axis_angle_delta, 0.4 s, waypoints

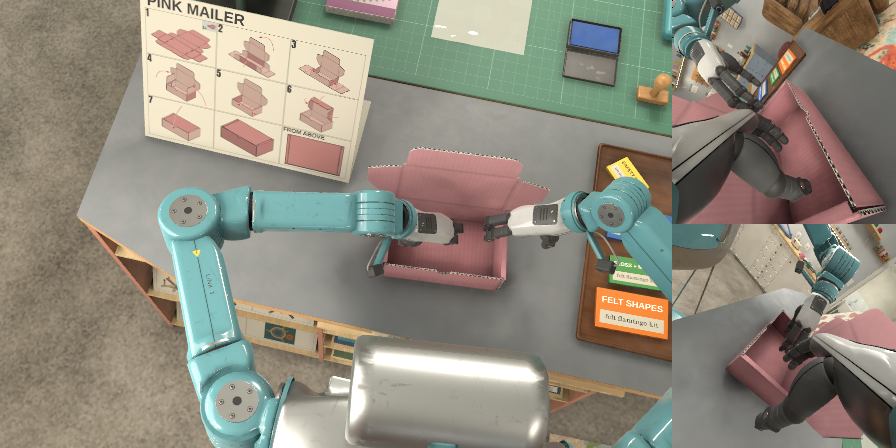R 494 -126 104, 8 0 -100, -5 100 0, 84, tips 15 -1 125, 21 100 125, 4 95 126. L 478 30 55, 21 3 -98, -27 96 -3, 60, tips 19 -8 125, 21 -84 126, 4 -81 125. Base. Camera -19 97 1283, 37 8 -93, 22 -97 1

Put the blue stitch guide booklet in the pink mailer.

right position: 0.1 -8.7 1.7; rotation: 0.02 0.12 -0.99 14.0; gripper: 8.9; thumb: 0.0 -0.4 0.0; index: 0.0 -0.1 0.0; middle: 0.0 0.4 0.0
left position: -1.2 4.5 6.5; rotation: -0.89 0.45 -0.11 7.4; gripper: 5.6; thumb: -0.3 -0.2 0.0; index: 0.0 0.2 0.0; middle: 0.0 0.0 0.0
base: 0.0 0.0 0.0
